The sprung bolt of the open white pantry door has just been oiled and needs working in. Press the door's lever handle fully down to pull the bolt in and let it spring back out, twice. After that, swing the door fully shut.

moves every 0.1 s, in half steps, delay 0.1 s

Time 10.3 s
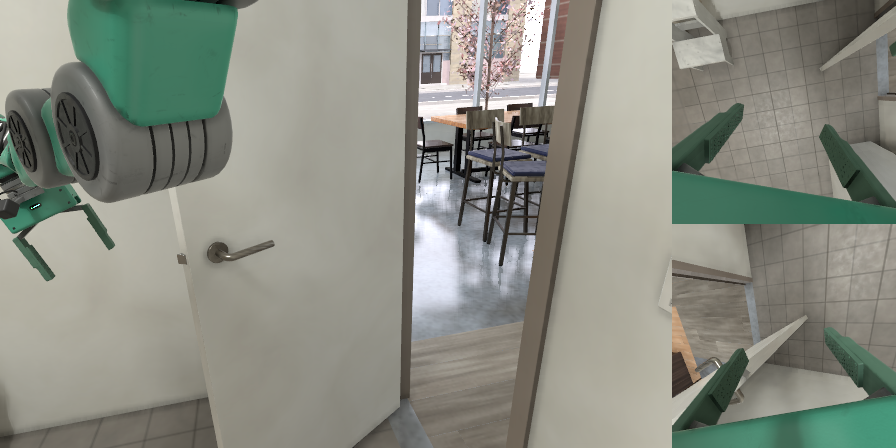C521 R376580423537593499414534462104e426515364 L311562385500597525598505480104e360538297

B507497500
B521492500
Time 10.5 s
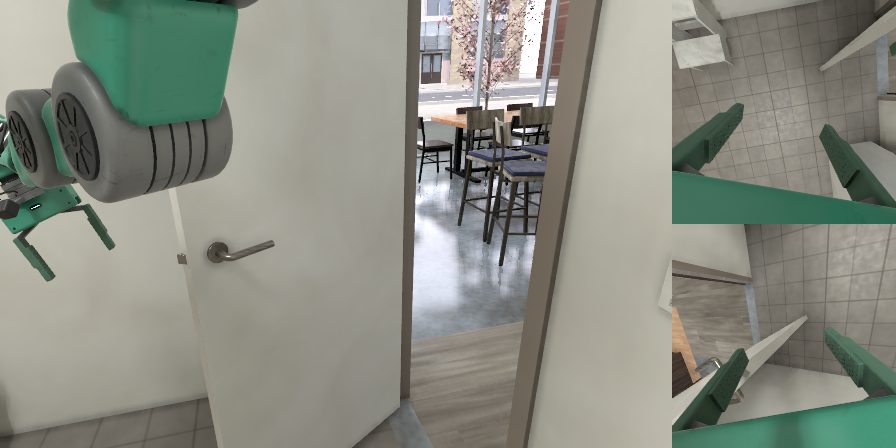C521 R376580423537593499414533462104e426515365 L311562385500597525598505480104e360538298

B536487501
B546483501
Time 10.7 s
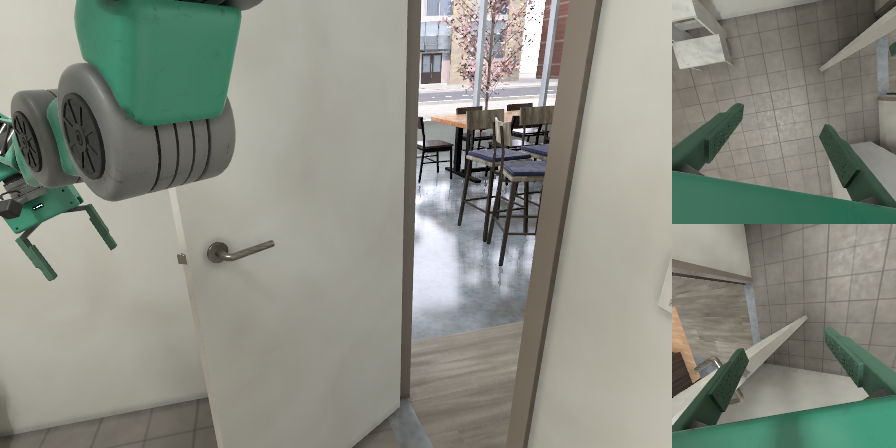C521 R377581428537593499414534461104e427515372 L312562390500597525598505480104e361538305

B550482501
B547482500
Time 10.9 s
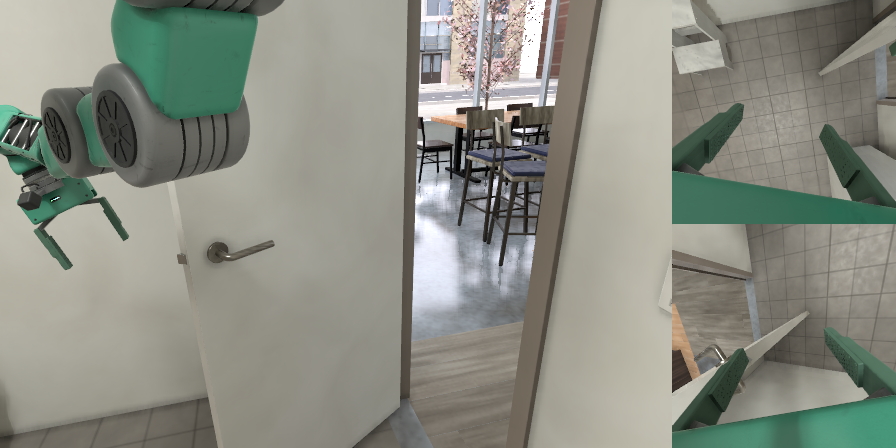C521 R378580440537593499414533461104e429515384 L313561402500597525598505481104e362538317

B538486500
B524491500
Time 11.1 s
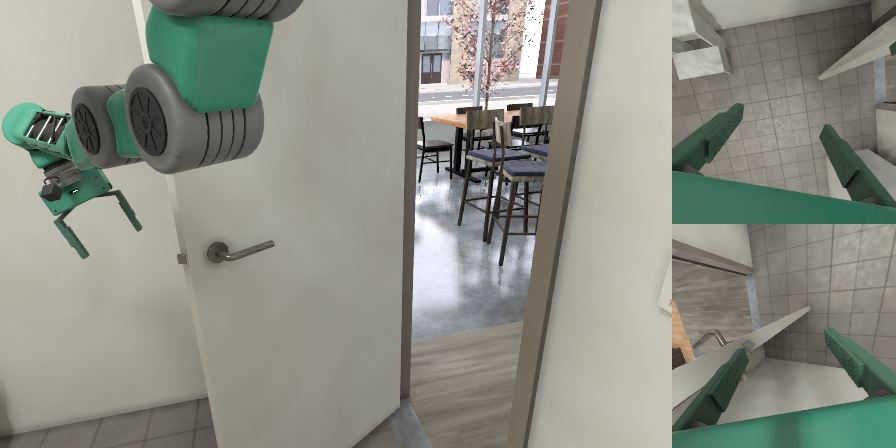C521 R380580451537593499414534462104e430515394 L315561413500597525598505481104e364538326

B509496500
hold
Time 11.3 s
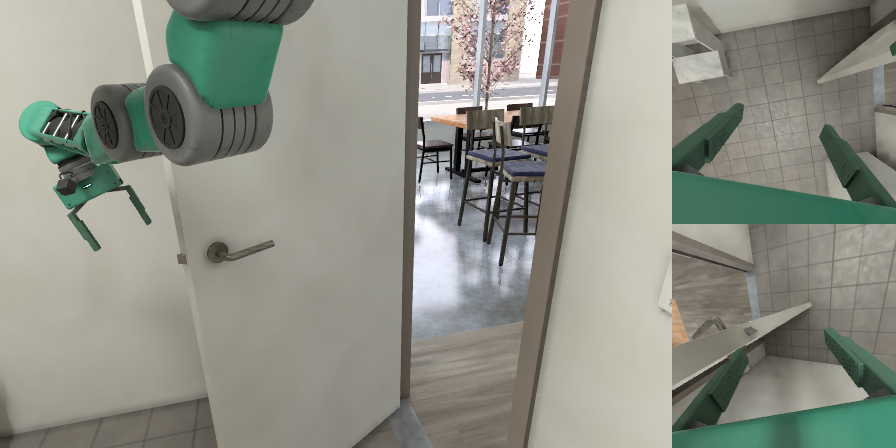C521 R381580456537593499414534462104e430515397 L315561418500597525598505481104e364538329

hold
hold
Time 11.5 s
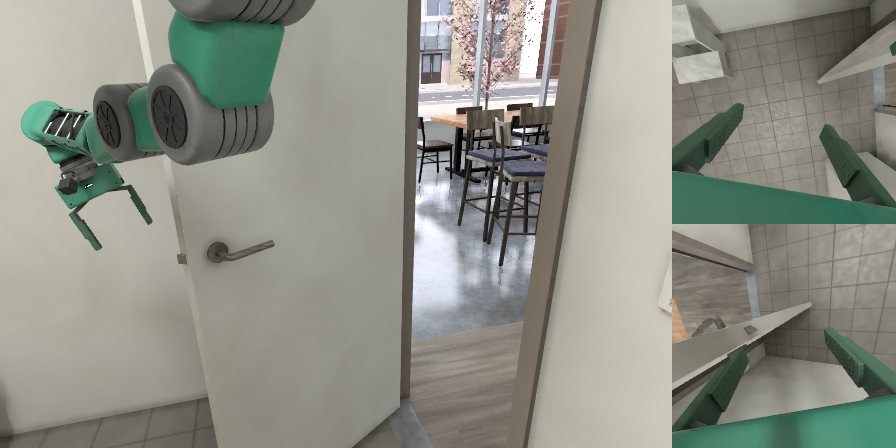C521 R381581455537593499414533461104e431515396 L316562417500597525598505481104e364538329

hold
hold
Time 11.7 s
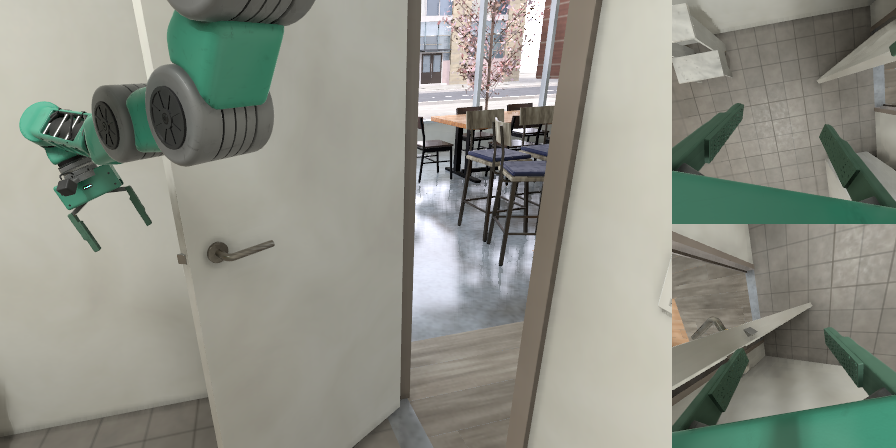C521 R381580455537593499414533461104e430515396 L315562417500597525598505481104e364538329

R502500503
R512500525
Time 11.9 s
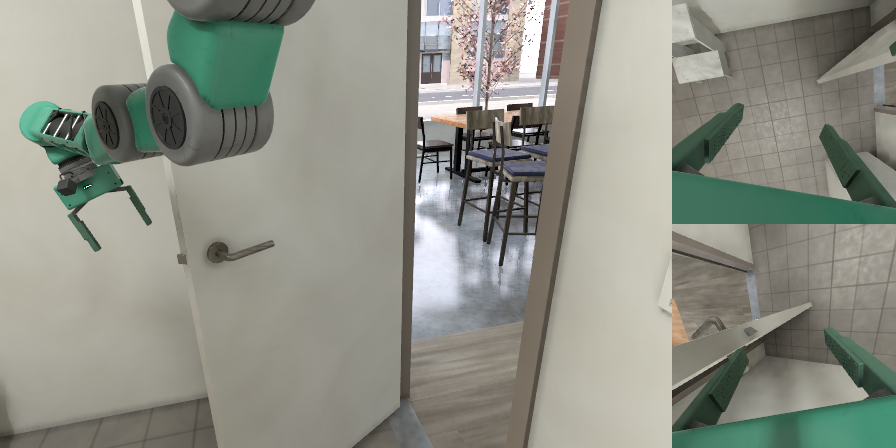C521 R381580455537593499414533461104e431515396 L315562417500597525598505481104e364538329

R524500549
R543500565
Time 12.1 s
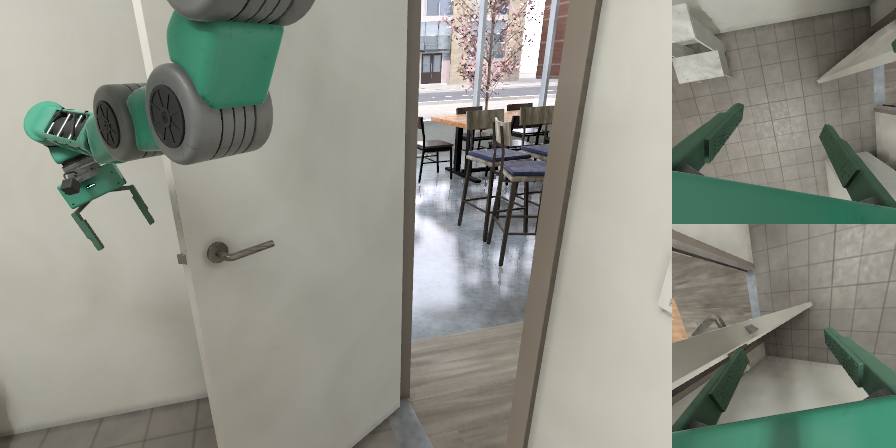C521 R383581460537593499414534461104e431514398 L315562417500597525598505481104e364538329

R557500569
R565502552
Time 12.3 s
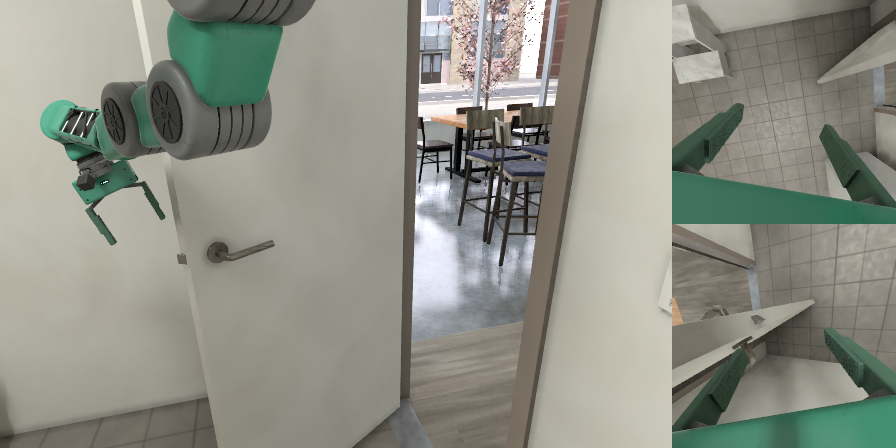C521 R388581467537593499414533461104e433514401 L315561417500597525598505481104e364538329

R562502526
R553502492500498500500
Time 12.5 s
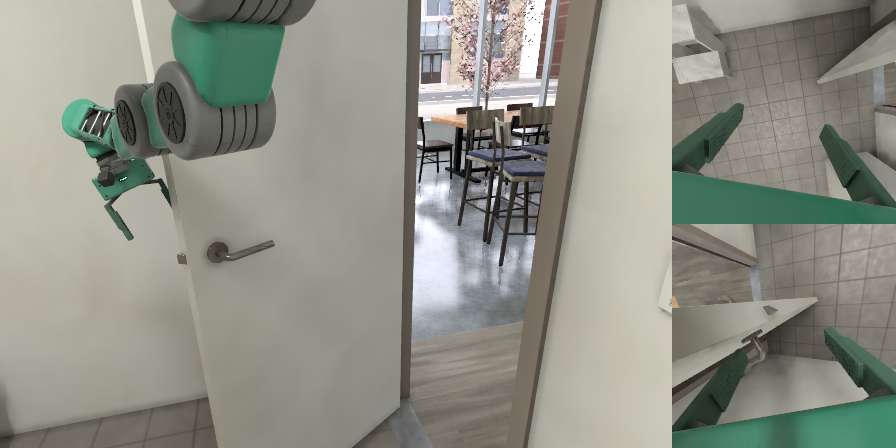C521 R395581470536593499414533461104e436516402 L315561417500597525598505481104e364538329

R548502467502496499500
R554500445502496499500e553552441
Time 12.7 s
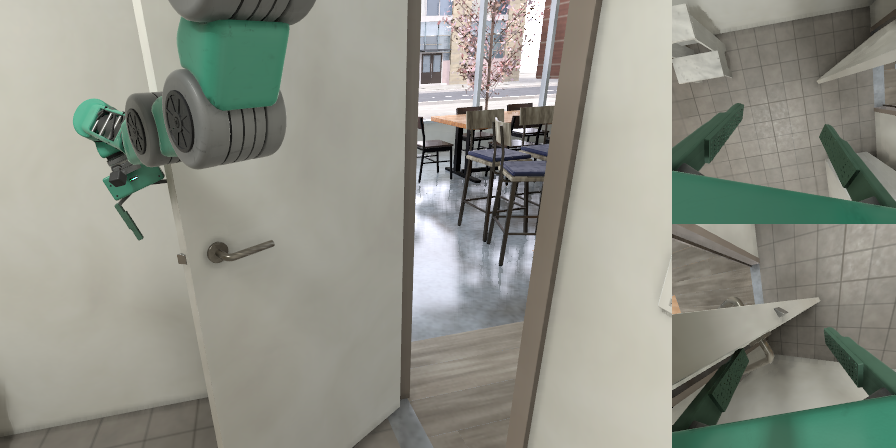C521 R399581468536593500414533460103e440520398 L315561417500597525598505481104e364538329

R572502430501496497500e565556429
R584504422501496497500
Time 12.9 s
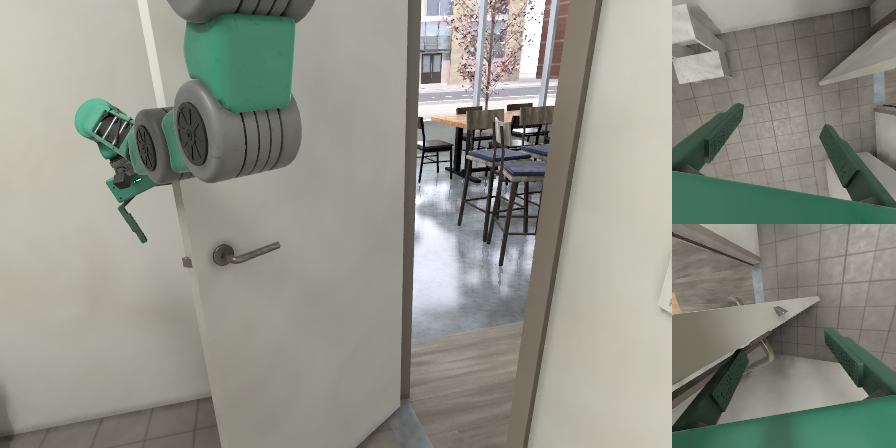C521 R405580461536593501415533459103e447526391 L315561417500597525598505480104e364538329

R587504423
R592502423502498499500
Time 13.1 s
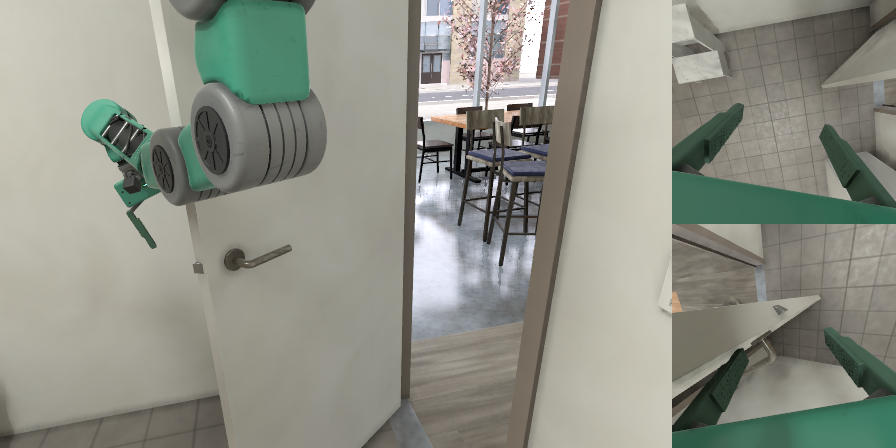C521 R414581453536593503416534458104e455530382 L315562417500597525598505480104e364538329

R600502425503498498500
R607502425
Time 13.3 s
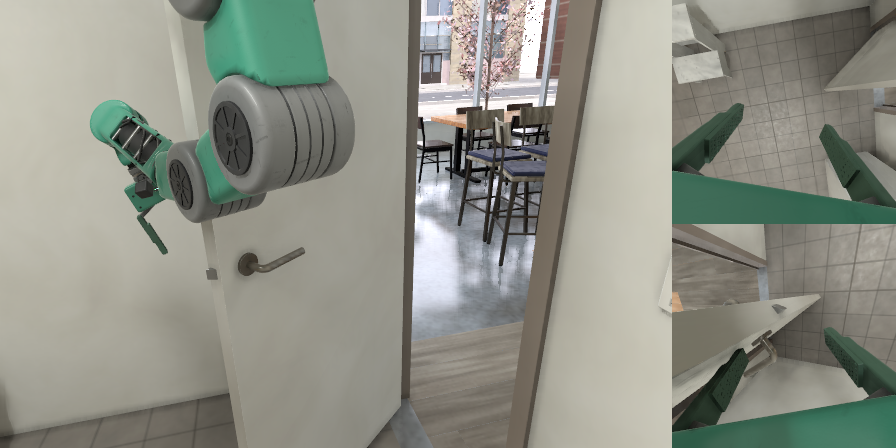C521 R424581446536593505416534458103e464532373 L315561417500597525598505480104e364538329

R617504427502500499500
R627502428504500500500e590520396 Le500498500
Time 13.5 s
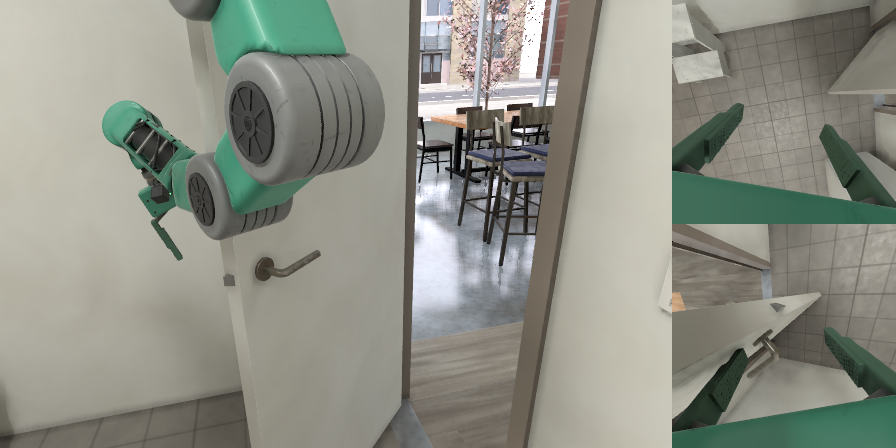C521 R435581439536593506416535458103e473534363 L315561417500597525598505480104e364538329

R632504432504502500500e585518392 Le502496499
R636504439503504498500
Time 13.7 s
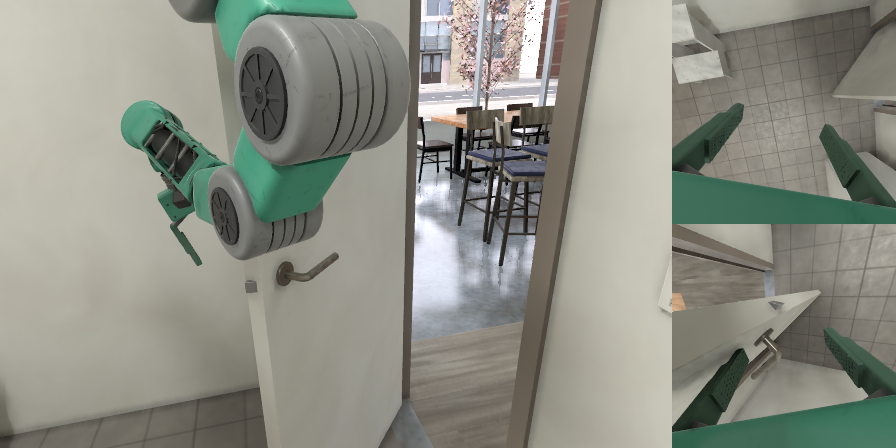C521 R447581432535593508416535458103e481536352 L315562417500597525598505480104e364537329

R637502445504504500500
R638502451504504500500
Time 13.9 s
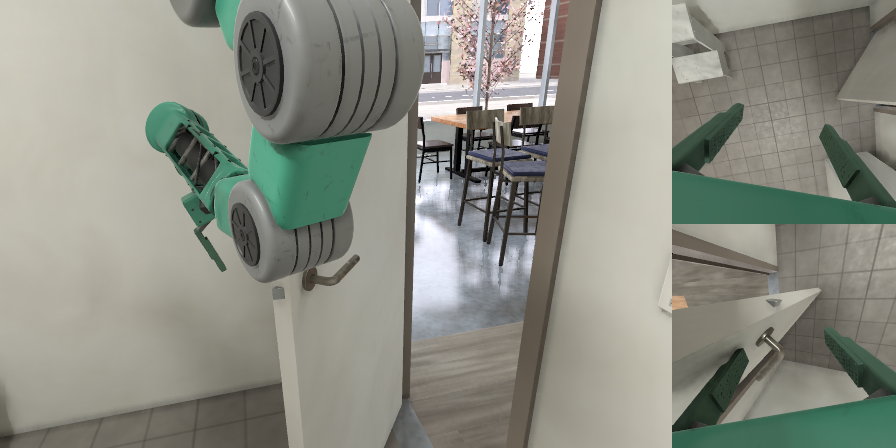C521 R461581426535593509416535460103e488536341 L315561417500597525598505480104e364537329

R642502458506506499500
R645502466507508500500
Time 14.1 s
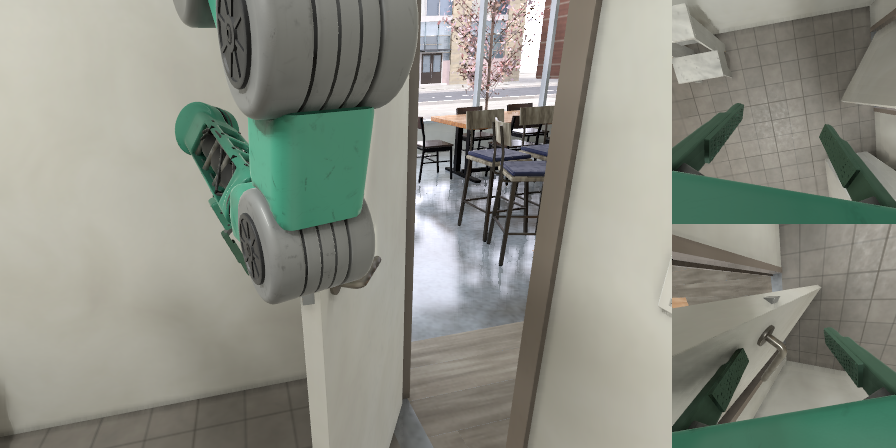C521 R475581422534593510415536462103e489535329 L315562417500597525598505480104e364537329

R645500475507512500500
R646500484508514502500
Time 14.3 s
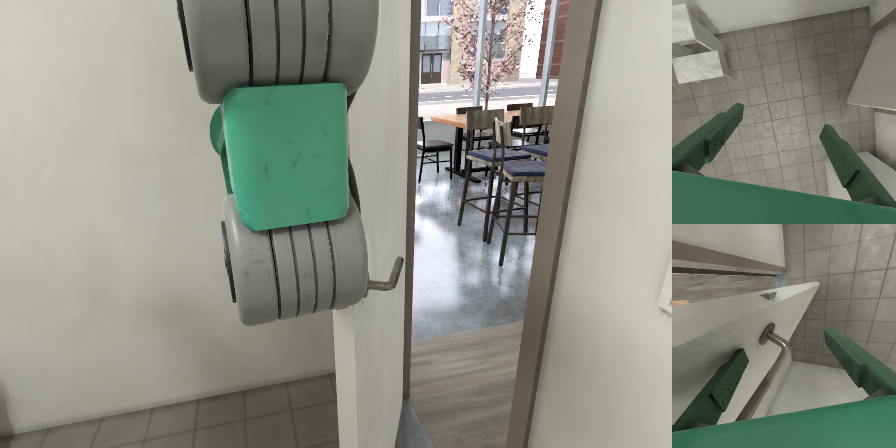C521 R489581419533594512413535465103e484533319 L315562417500597525598505480104e364537329

R642500493507516500500
R638498498507514500500
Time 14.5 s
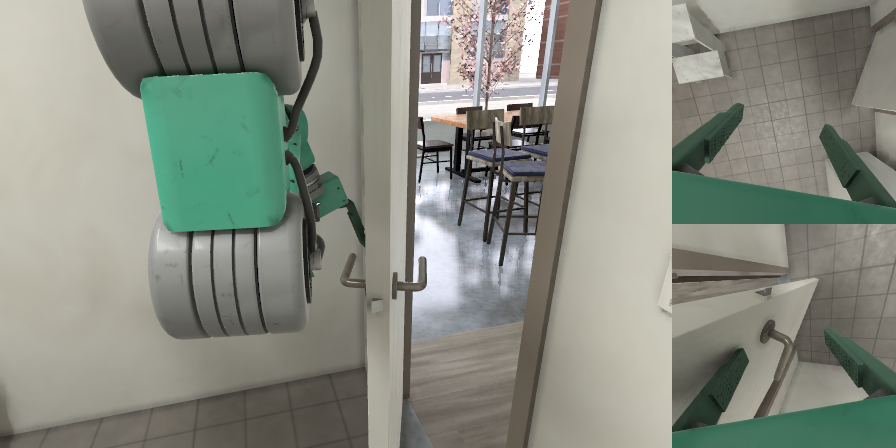C521 R503581418533594512411535470104e474533317 L315561417500597525598505481104e364537329

R630498505507512500500
R623498509507512500500
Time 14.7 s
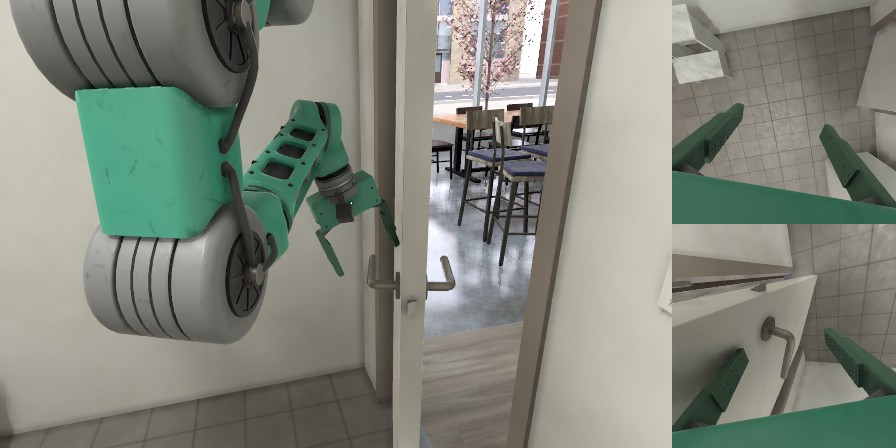C521 R516581418532594513410535475103e465535321 L315562417500597525598505481104e364537329

R612500513507510500500
R607498516507508500500
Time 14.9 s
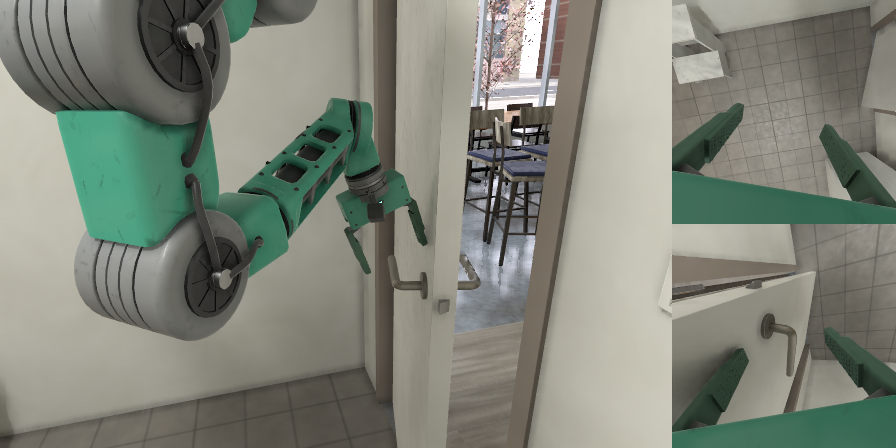C521 R527581419532594514409535479104e461538329 L315561417500597525598505481104e364537329

R598498517505508501500
R593498520504508500500
